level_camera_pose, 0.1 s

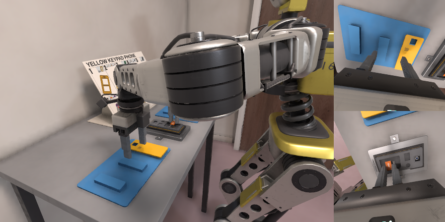R 21 314 653, -4 100 -9, -90 1 43, 14. L -99 310 466, 0 100 0, 43 0 90, 66. Base. Camera 362, -1 39 92, 100 2 0
R505579413496600491410501543014 L475577367500600500543500590066 B500500500

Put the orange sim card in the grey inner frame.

R505580414496599490410500543012
